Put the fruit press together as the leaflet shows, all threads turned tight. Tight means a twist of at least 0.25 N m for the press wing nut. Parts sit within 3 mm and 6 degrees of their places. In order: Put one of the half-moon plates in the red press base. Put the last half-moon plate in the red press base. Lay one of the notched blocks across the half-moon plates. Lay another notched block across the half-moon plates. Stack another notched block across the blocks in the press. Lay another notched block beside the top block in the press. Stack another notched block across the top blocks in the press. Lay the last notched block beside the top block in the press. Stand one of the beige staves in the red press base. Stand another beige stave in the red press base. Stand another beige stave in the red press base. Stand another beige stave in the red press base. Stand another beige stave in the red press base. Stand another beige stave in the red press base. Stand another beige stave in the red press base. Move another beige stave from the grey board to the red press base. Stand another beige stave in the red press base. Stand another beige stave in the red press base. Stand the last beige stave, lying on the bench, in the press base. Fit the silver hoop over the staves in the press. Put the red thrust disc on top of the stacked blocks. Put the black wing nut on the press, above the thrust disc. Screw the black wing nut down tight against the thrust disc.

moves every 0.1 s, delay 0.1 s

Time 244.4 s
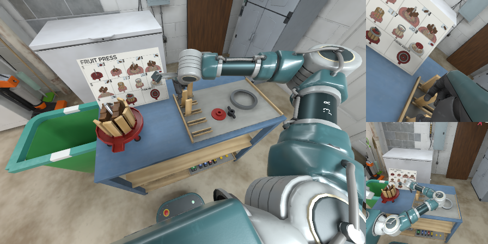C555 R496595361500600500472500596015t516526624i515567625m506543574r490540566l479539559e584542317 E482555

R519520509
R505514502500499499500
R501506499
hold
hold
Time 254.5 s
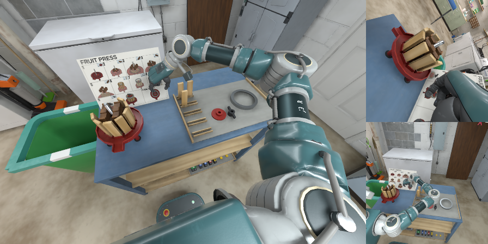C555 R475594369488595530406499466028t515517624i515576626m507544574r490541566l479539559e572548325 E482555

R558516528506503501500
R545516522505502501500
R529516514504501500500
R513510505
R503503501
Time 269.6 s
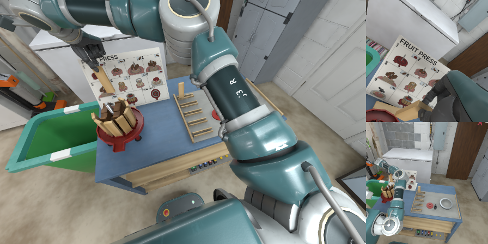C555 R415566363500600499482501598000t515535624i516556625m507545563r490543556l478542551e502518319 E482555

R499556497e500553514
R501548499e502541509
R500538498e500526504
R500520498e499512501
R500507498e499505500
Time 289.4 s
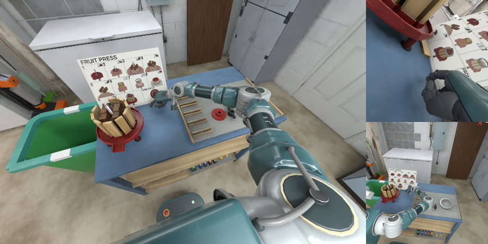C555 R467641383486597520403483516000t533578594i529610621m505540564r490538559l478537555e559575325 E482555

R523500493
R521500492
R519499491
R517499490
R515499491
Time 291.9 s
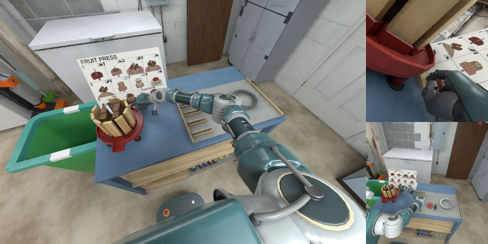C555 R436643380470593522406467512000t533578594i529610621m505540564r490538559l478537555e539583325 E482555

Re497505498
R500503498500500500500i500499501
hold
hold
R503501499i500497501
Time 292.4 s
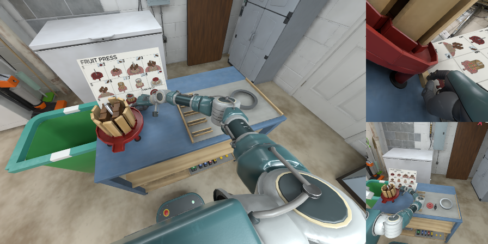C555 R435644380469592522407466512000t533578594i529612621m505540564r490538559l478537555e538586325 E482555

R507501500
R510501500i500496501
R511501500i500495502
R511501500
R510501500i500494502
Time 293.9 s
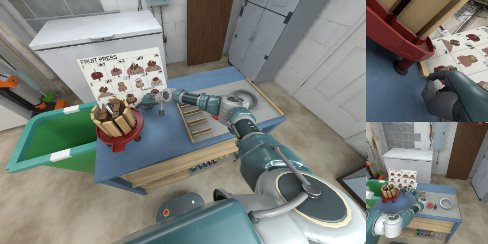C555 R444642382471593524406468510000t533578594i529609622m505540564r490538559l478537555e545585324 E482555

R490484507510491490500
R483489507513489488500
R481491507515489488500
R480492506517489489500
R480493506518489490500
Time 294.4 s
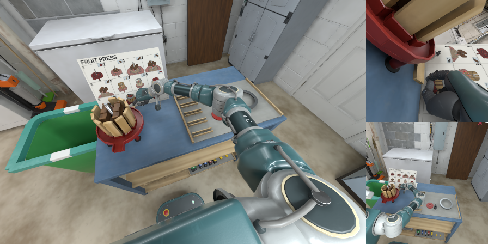C555 R439636386482590539402485489000t533578594i529609622m505540564r490538559l478537555e538576328 E482555

R481494504516491492500
R484495502513493494500
R491496501508496497500
hold
hold
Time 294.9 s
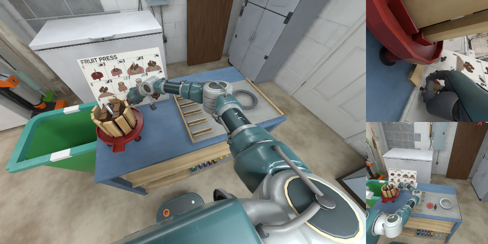C555 R432633389486582556403500475000t533578594i529609622m505540564r490538559l478537555e529572329 E482555

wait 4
R500500498
hold
hold
hold
R499504498
R499509498
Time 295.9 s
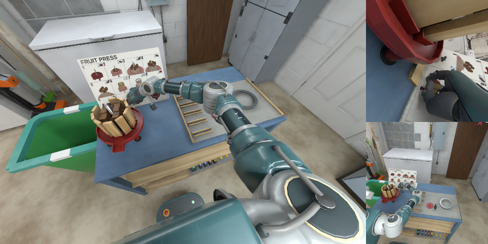C555 R432633389486582556403500475000t533578594i529609622m505540564r490538559l478537555e529572329 E482555

R499510498
R499506499
R499504498
R500505498
R503504498
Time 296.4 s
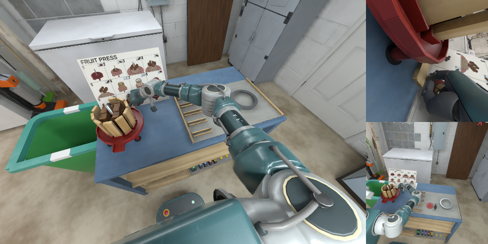C555 R431637389486582555403500475000t533578594i529610621m505540564r490538559l478537555e527575328 E482555

R507503498
R510502498
R511501497e510496502
R511501497i502497501
R510501497
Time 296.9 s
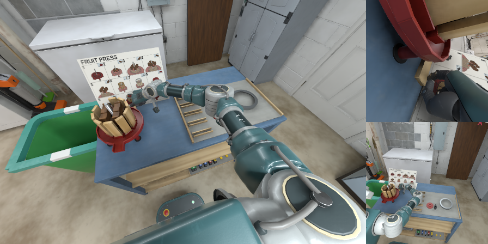C555 R435638389485582555403499476000t533578594i527612621m505540564r490538559l478537555e531575329 E482555

R510501496i502496501
R509500496i501498500
R509498496i500501500
R508499496
R505499496
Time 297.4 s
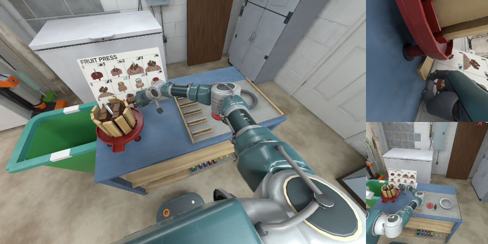C555 R440638388486582556403500476000t533578594i529609621m505540564r490538559l478537555e536574329 E482555

R502499498
hold
hold
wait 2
R506494500
R511489502
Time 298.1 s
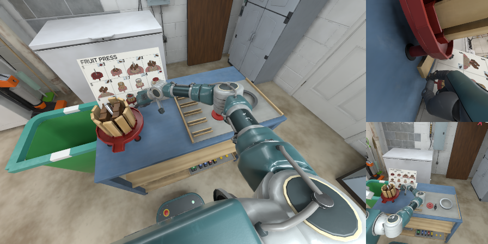C555 R441638387486582556403500475000t533578594i529610621m505540564r490538559l478537555e538573329 E482555

R510490502
R504494500
R500489499
R499482499
R500485498
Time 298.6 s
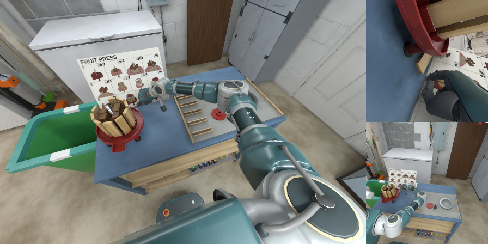C555 R444635388486582555403500475000t533578594i529610621m505540564r490538559l478537555e541571330 E482555

R500494498
hold
hold
hold
Rt500494508i498499500
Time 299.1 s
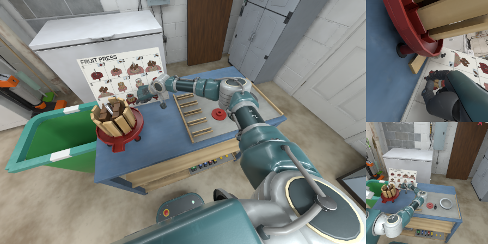C555 R444630388486582556403500475000t533578594i529610621m505540564r490538559l478537555e542570330 E482555

Rt497473524i493498502m501501503r500500501
Rt490436532i490497502m501501505r500501503l500501501
Rt487425522i491496502m501502508r500502506l501501501
Rt486439506i493497501l501501504
Rt491465495i496498500m500502505
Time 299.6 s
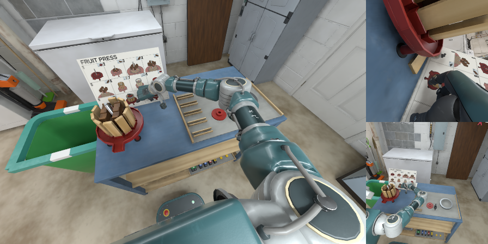C555 R444630388486582556403500475048t522511628i519607624m506542571r490539563l478538556e542570330 E482555

Rt495485496l500501503
Rr500501501l500501501
Rr500501501
hold
Rr500500501
R499498498500501500500t500507501i500499500
R498487498497504499500t500512501i500493500
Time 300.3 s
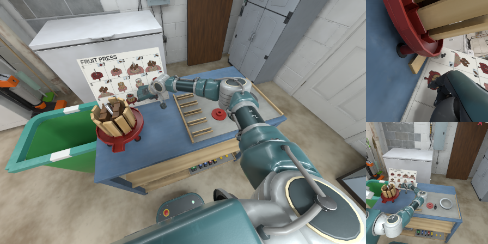C555 R444630388486582556403500475069t515488623i516601625m506543574r490540566l479539559e542570330 E482555

R496475497493508499500t500516501i500490500e495482504
R493471496486514499500t500513500e488477505
R492476495480520499500t500513500i500491499
R491482496477523500500t499513500i499489500
R491486495477524501500t499506500i499488500
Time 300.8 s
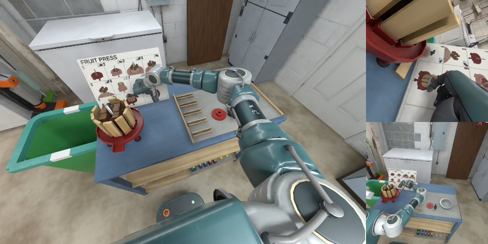C555 R443621387496591541400498494044t515507624i516589625m506543574r490540566l479539559e538562332 E482555

R492490495477524502500t500504500i500495500
R492492495477524504500t500502500i500496500
R493494495477524506500
R493496495477524507500t500503500i500493500e491501499
R494497495479524510500t501500500i500499500
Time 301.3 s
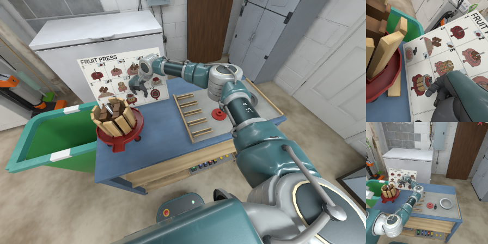C555 R439616384499600501407499536030t515516624i515577626m506543574r490540566l479539559e531559332 E482555

R495497495481524512500t500501500i500501500
R496498494482524515500
R495500493482524516500
R495505493484524517500
R495510492486523517500e519512497
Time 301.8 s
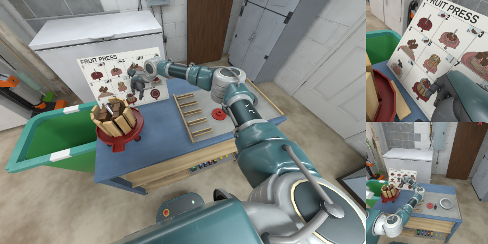C555 R435615380470591473431499572028t515517624i515577626m506543574r490540566l479539559e535562332 E482555

R497522493490517513500
R498532495494509507500
R499537497497504503500
R499532498
R500520498
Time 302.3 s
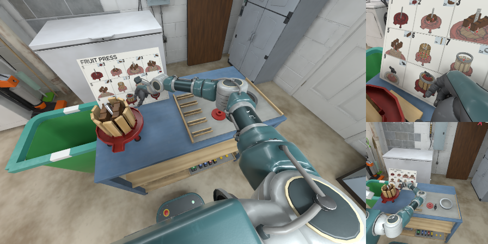C555 R433627378447579469451501587028t515517624i515577626m506543574r490540566l479539559e540571330 E482555

hold
hold
hold
R499499499
hold
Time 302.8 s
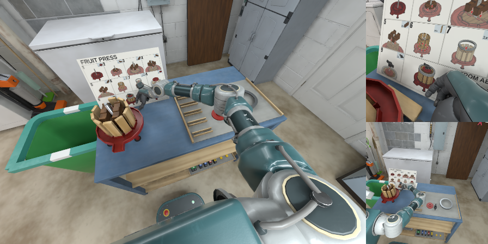C555 R433632378446579470451500587028t515517624i515577626m506543574r490540566l479539559e539575329 E482555

R498502497
R495507493
R493511491501499500500
R491511492
R492511494
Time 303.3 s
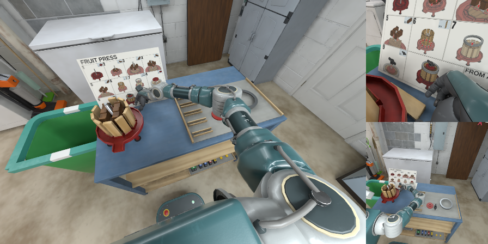C555 R431635377447579470450500587028t515517624i515577626m506543574r490540566l479539559e537576328 E482555

R492510495
R492509495e490504498
R492507496e489502499
R495505497
R497502498
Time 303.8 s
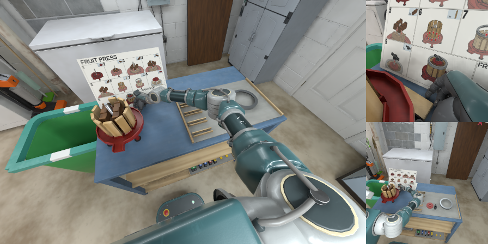C555 R427640375447579470450500587028t515517624i515577626m506543574r490540566l479539559e533579327 E482555

hold
hold
Rt500505500i500494500
hold
Rt500505500i500494500
Rt500504500i500494500
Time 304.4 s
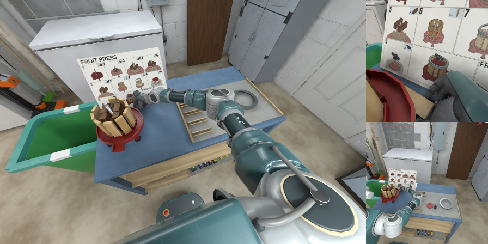C555 R427640375447579470450500587023t515520624i515573626m506543574r490540566l479539559e532579327 E482555

Rt500504500i500494500
Rt500501499i500497499
Rt500508498i501491497m500500499r500500499l500500499
Rt500512497i501487496m500500497r500500497l501500497
Rt500508499i501493499
Rm500500497r500500497l501501497
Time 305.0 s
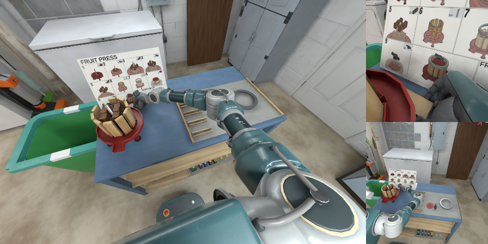C555 R427640375447579470450500587018t516522624i515568625m506543573r490540565l479539558e532579327 E482555

Rm500500497r500500497l501500497
Rm500500497l500500498
Rm500500497r500500497l500500498
R502500499500501500500
R508500500500503500500m500500497r500501497l500501498
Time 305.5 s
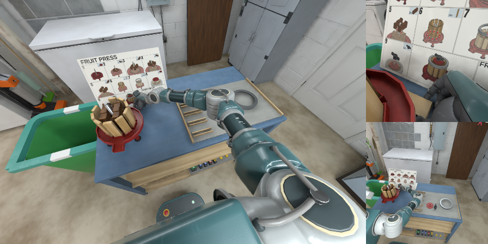C555 R427640375447579470450500587018t515523624i516568625m506543568r490540560l479539554e532579327 E482555

R514499502500505500500
R517499502500506500500t500508498i500492498m500501497
R519499503500508500500t500506499i500494499r499501499l500501499
R522500503500509499500
R526500503500510499500r500501499
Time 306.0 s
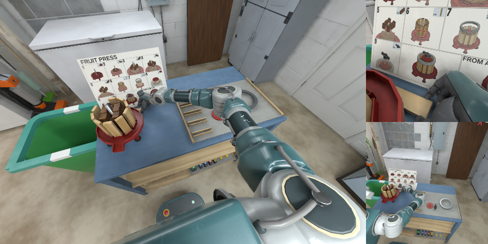C555 R434640377444579474458500591018t515523624i515568625m506544564r490541558l478541552e539576328 E482555

R529500502500510500500r500501499
R531500501500510500500t501509499i501491498
R533500500500509500500t501508499i501492498m500501499r500501499
R533500498500508500500e530504492
R532500497500506500500e528502492
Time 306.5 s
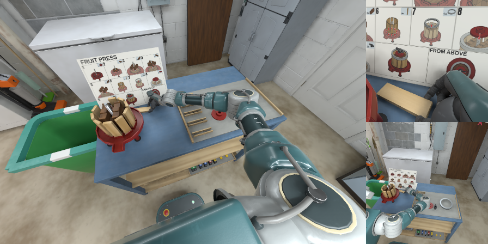C555 R449640379441579485475500597018t515523624i515568625m506544564r490542556l478541552e554579325 E482555

R530500496500505500500e527502491
R528500495500505500500
R522500496500504500500m500500501
hold
R502500499
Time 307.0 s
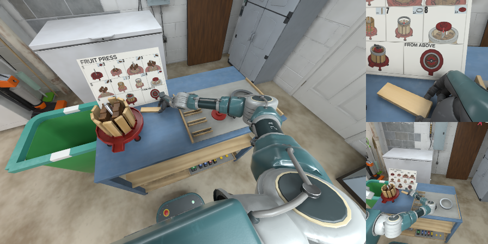C555 R463640378439579491484500599019t516523624i515568625m506545563r490543556l478541552e567580321 E482555

hold
hold
R496487498501500493500t500507499i501493499r500500501
R494475497502500486500t500505499i501495499m500499501l500500501
R489466497503500482500i500495499m500499502r500499502
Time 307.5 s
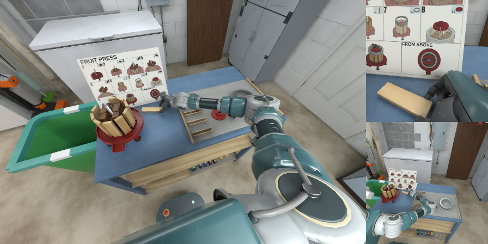C555 R464639378442581491485500599019t515523624i515568625m506545564r490543556l478541552e567579321 E482555

R487467497503500481500m500499503r500499502l501499502e476472517
R483467497503500481500t500505499i500495499r500499502e470471517
R481470496503500480500m500500502r500500502l501499502
R477473495503500480500
R474475495503500481500
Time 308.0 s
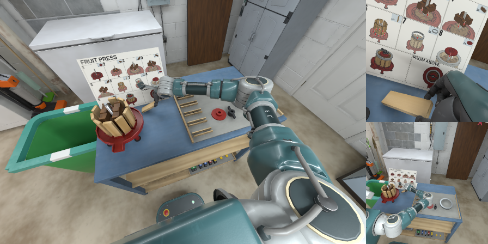C555 R458624377470595495485501599018t515523624i515568625m506544567r490541559l479540554e555566329 E482555

R471478495503500481500t501504499i501496499m500500501
R470482495503500481500r500500501
R469484494503500482500t500503500m500500502l500500501e444482499
R470484494503500484500e447483495
R476480495502500490500e460485495
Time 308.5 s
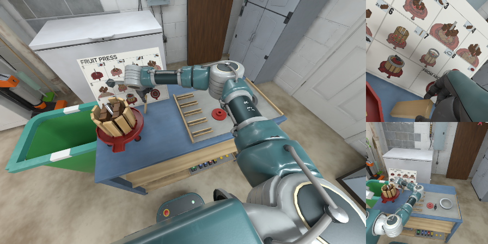C555 R446614375503600499485501599018t516523624i515568625m506544568r490542561l479540555e529556332 E482555

R484478496i500497500r500499501e478488496
R493485498
R498493499
Rm500500501
hold
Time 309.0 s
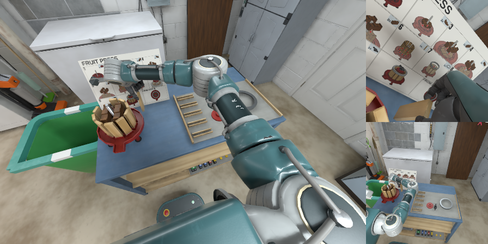C555 R439608374512599501485501599018t515523625i515569626m506544569r490541562l479540556e518552331 E482555

hold
Rl500500501
R501493499t500505499i500495499
R503482499500502499500t500506499i500494499m500500499r499501499l500500499
R515479502500509499500
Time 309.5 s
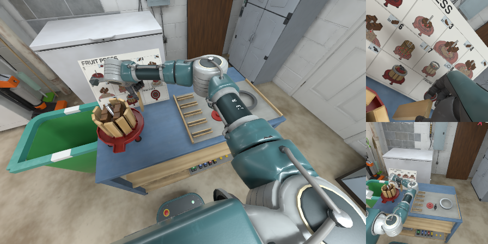C555 R439608374512599501485501599018t515523625i515569626m506544570r490541562l478540556e519552331 E482555

R532487505500519499500i501494499
R547497509500526499500
R552501510500530499500i501493499m500500499r500500499e519499504
R554501510500531499500t501507499l501500499
R553500510500531499500t501508498i501492498m500501498r500500498l501501498
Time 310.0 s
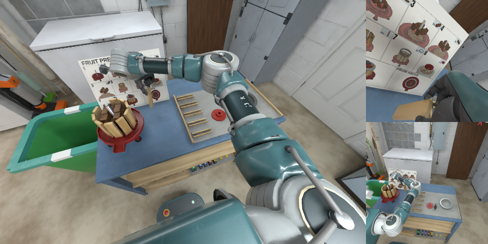C555 R456602377512599496519501598018t515523624i515568626m507543569r490541561l478540555e526550332 E482555

R554501509500531498500t501509498i501491498m500500497r500501498
R554501510500532498500t501510498i502490497m500500497r500501497l500501498e517503501
R554501510499532498500t501511498i502489497m500500497e518496500
R554501510499531499500i501489497m500501498r500501498l500501498
R553500509499530499500m500501498
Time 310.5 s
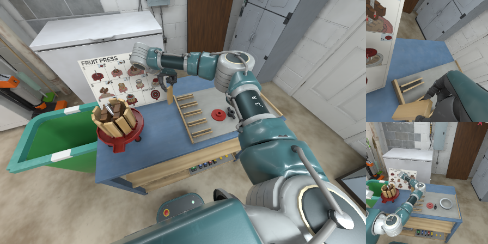C555 R484603383510599489568501574017t515523624i516567625m507544565r490542558l478541552e537550333 E482555

R551501509499529499500t501509498i501491498r500501499
R543502508500525499500i501492498
R531507504500518499500t500506499i501495499m500500501r500500501l500499501
R517508501500510499500m500499503r500499502l501499502
R506505500500504499500m500499504r500499503
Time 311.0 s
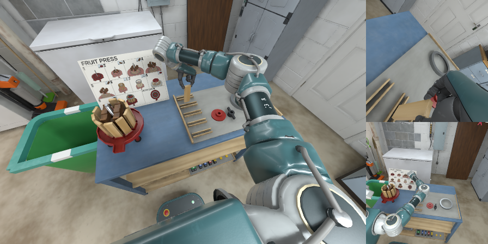C555 R507605387504599485593502536018t516523624i515568625m507545563r490543557l478542551e545552332 E482555

R501500499r500499502l501499502
hold
Re494470501
Re492462501
Rm500500501
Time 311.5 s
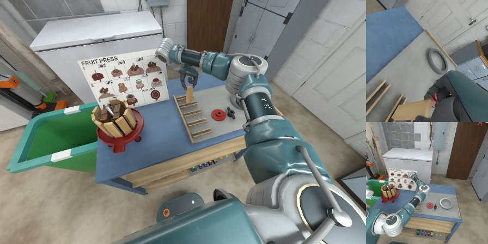C555 R508607387505599484594501533018t515523624i515568625m507544567r490542559l479540554e545550332 E482555

R499500498
hold
R500500499499503500500r500500501l500500501
R500501499498508499500
R499502500498511499500e482501501
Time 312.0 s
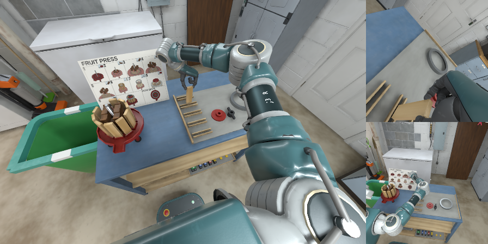C555 R509607387504599484595501531018t515523624i515568625m507544567r490542560l479540554e543544332 E482555

R499503500498513499500
R500502500497514499500
R501503499497514499500
R501503500497514499500
R500503499497514499500
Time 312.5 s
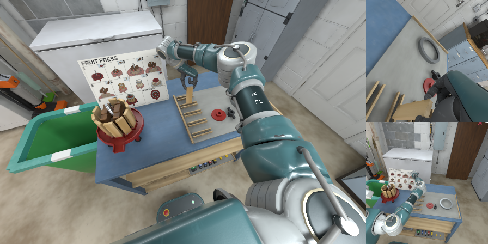C555 R509608388502598478600500509018t515523624i515568625m507544567r490542560l478540555e535546333 E482555

R499504499498512499500
R500507498499509499500
R501509498499505499500
R500512498
R499511499
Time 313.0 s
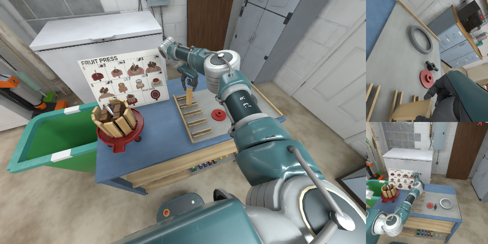C555 R509611388498597475600499490018t515523624i515568625m507544567r490542560l478540555e527551332 E482555

R499506498t501507499i501493499r500500499
Rt501506499i501494499l500500499
hold
Rt500505499
R499499498501498500500i500494499l501500500
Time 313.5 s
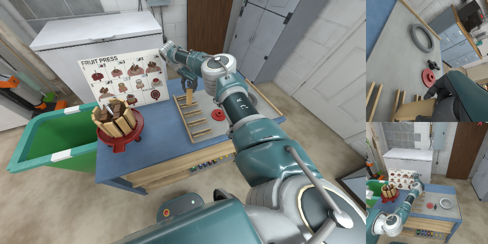C555 R509614388499597474600499490017t515524624i515568626m507544568r490542560l478540554e526553332 E482555

R499497497501492500500e508492501
R499496497501487500500
R499496497501483501500
R498498496502482501500
R499499496502481501500
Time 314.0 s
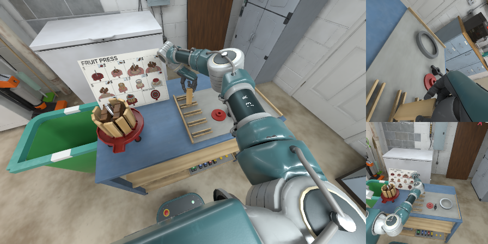C555 R509613388502597476600499507018t515523624i515568626m507544568r490542560l479540554e531549332 E482555

R499500497502484501500
R499502498501489501500
R499504498500493500500
R499506498500497500500
R499507498
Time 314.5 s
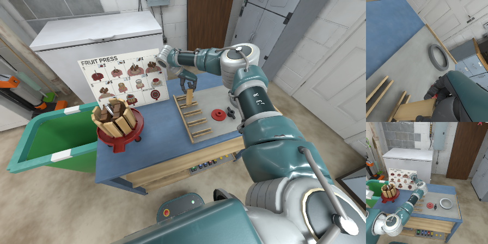C555 R508614387506598479596500529018t515523624i515568626m507544568r490542560l479540554e539546333 E482555

R500509498
R500508498
hold
hold
hold
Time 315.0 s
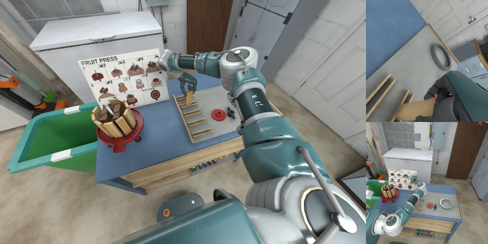C555 R509618387506598479595500531018t515523624i515568626m507544568r490542560l479540554e539548333 E482555

Rt500503500i500497500
Rt500499500i500501500
hold
R499497498t500498500i500502500
R499486498t500498500i500502500
R500474499501499500500t500497500i500503500e502485500
R500469498501495500500t500495500i500507500m500500502r500500502l500500502e506480499
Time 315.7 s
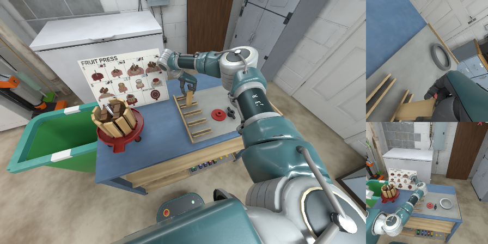C555 R508616387507598479595500531021t515521624i515570626m507544568r490542560l479540554e539548332 E482555

R500472498502489501500t500502500i500501500m500499503r500499504
R501481498503480502500i500498500m500500505r500499505
R502488498504473503500r500499503l500500502
R502494497505469504500r500500502
R501495497505469505500m499500502r500500502l500500502
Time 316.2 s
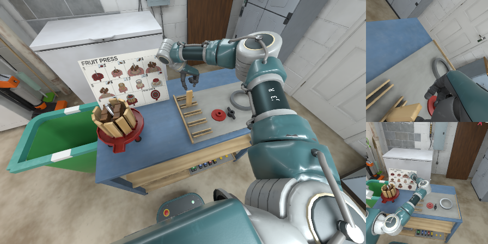C555 R509605387509599486584501554021t515522624i515572626m507543572r490540564l479540556e549539331 E482555

R501496497505469505500e538492489
R501496498504468505500l500500501
R502497498503468506500
R503498498502468506500l500499501
R503498498501468507500
